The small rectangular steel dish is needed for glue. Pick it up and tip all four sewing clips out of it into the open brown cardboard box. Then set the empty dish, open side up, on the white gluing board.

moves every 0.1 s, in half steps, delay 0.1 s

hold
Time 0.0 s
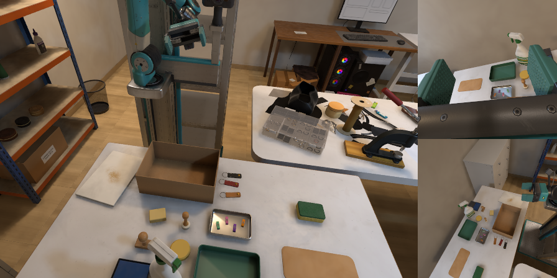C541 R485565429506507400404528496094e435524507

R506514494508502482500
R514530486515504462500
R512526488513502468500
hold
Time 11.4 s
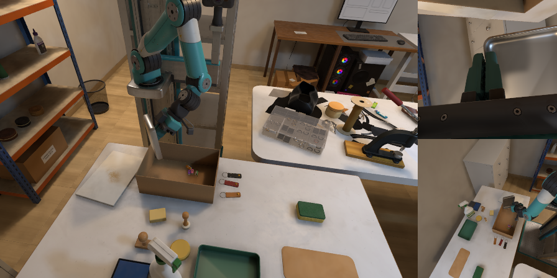C541 R452654423437572471537494407002e477548463

R455520479487538456500
R457522479485540456500
R461522479485540458500
R461522479483540460500
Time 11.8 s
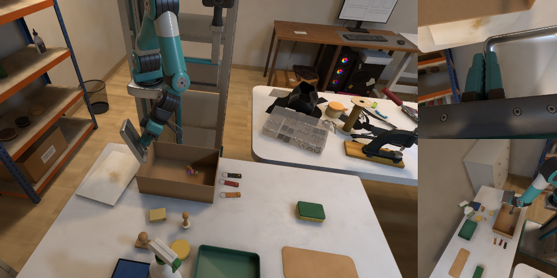C541 R443658418455587478504478403002e461544457

R463524481481540460500
R468526483481542462500
R468526483483542462500
R470526483481544464500
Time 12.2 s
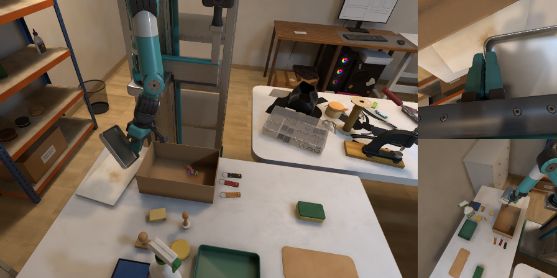C541 R436664414474594477468469410002e448544453

R470526483481544464500
R474528485479544467500
R472530485479544469500
R474530485479544469500
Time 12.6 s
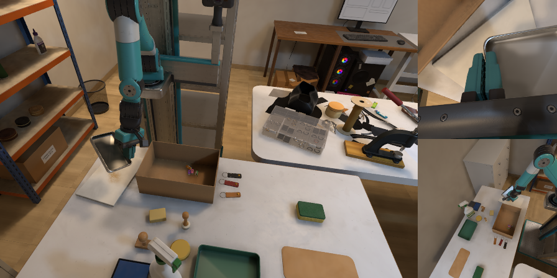C541 R430670411489595469434470431002e437548447

R474532485479544469500
R476536485479546469500
R476538485479546471500
R476542485477546473500
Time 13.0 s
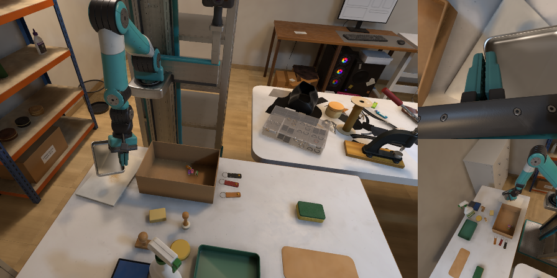C541 R424677407498590457410480462002e426555441

R478546487477544473500
R480556489477544473500
R484560492479540477500
R492556494484530482500
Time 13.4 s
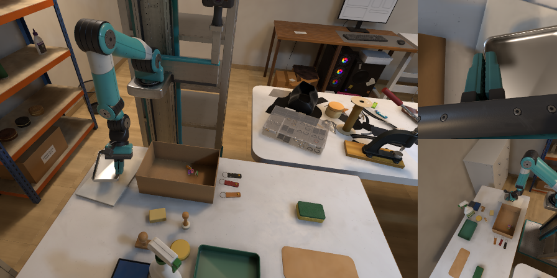C541 R420689405499583444400495494002e417570432

R496546496490518490500
R498536500496508496500
R500522500
R500510500500500500500
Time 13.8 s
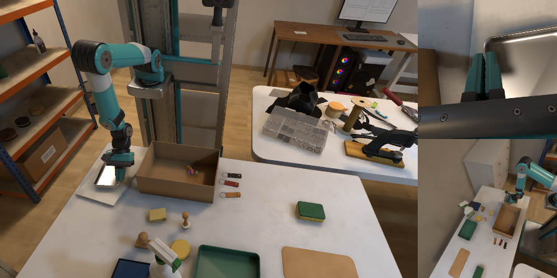C541 R419696404498580440400500503002e415579428

hold
hold
R500502500500500500518
R500500500
R500490500
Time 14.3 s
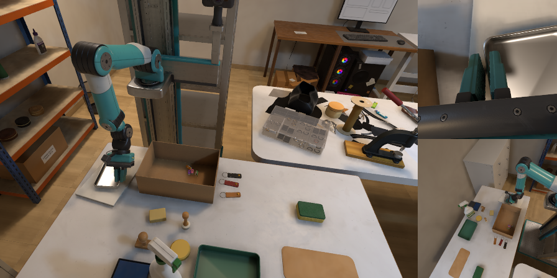C541 R419697404498580440400500503020e415580428

R500472502
R500446500
R500424500500500500540
R500406500500500500540
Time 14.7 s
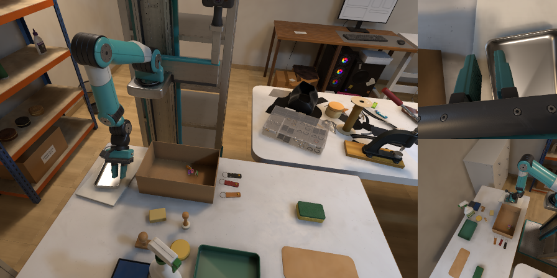C541 R419687404498580440400500503041e416569433

R500400500500500500540
R500410500500500500534
R500430500
R500462500
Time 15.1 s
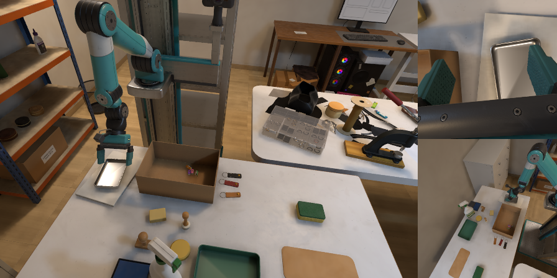C541 R419668404498580440400500503094e420551445

R500488500
hold
hold
hold
